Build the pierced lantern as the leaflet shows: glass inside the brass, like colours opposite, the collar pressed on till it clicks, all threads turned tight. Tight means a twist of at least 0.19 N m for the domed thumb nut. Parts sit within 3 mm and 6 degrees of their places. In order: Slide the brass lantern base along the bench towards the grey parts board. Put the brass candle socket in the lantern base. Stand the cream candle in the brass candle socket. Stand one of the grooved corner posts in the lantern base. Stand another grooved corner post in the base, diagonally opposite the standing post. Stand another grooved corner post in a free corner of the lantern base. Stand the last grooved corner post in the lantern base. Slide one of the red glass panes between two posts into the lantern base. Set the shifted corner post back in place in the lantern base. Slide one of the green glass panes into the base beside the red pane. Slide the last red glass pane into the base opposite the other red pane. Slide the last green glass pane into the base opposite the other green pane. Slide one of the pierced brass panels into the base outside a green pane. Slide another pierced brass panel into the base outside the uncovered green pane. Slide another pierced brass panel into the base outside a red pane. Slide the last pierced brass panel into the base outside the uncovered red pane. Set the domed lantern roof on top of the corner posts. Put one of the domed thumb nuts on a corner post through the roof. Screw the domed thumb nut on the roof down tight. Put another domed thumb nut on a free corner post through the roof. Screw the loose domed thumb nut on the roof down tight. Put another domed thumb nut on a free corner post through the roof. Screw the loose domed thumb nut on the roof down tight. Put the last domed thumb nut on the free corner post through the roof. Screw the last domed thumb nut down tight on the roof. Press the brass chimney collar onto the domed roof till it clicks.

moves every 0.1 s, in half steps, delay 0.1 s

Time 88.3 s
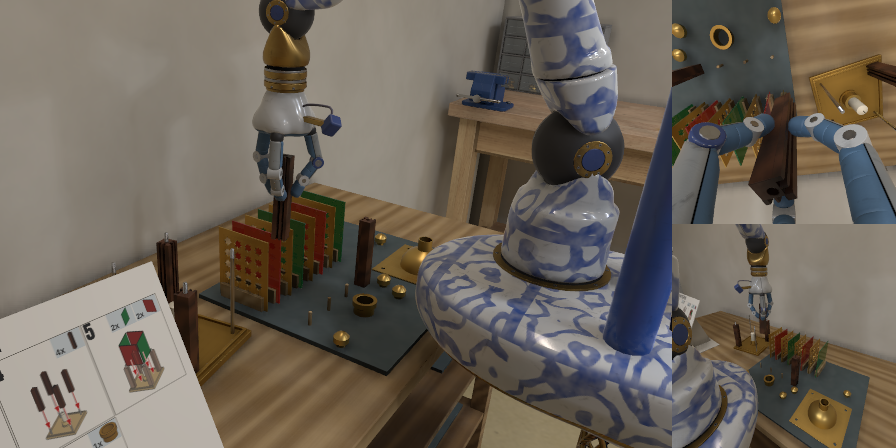C523 R478576456501600499406500466018t500481646i512506645m484509646e545473440

R436468449498492501500e467516478
R453486464
R477512480501498502500
R493520495
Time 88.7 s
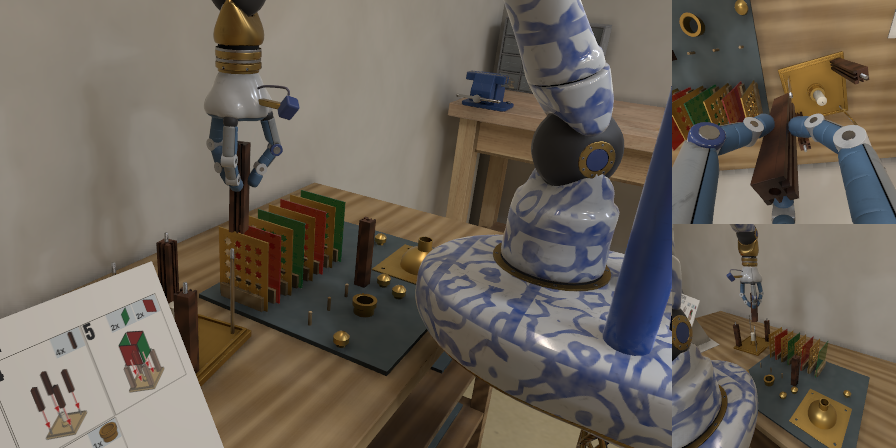C523 R466571447501600499408500462018t500481646i512507645m483509646e539476437

R500512500t499511495i496498498
hold
hold
hold
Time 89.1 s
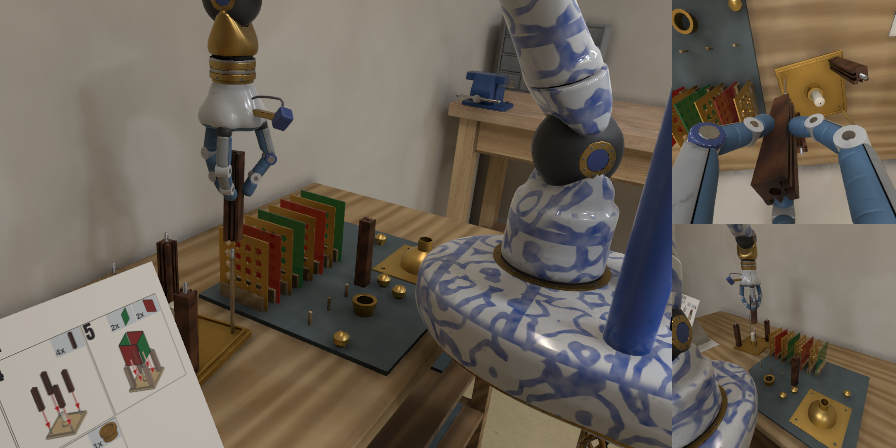C523 R466574446500600499408500462018t500481646i512507645m483509646e538476436

R500500500500504500500
R497500497502512499500
R496498495504518499500t499510495i497498498m511488492
R496500495506520498500
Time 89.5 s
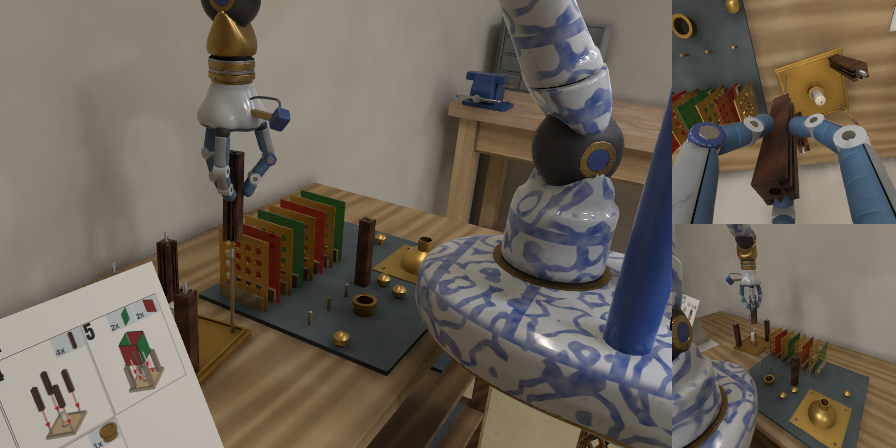C523 R465574446501600501405501469019t500481646i512507645m483509646e538476436

R497504497503516497500
R497506497502510499500
R499504498502506499500t499510495i497499499
hold
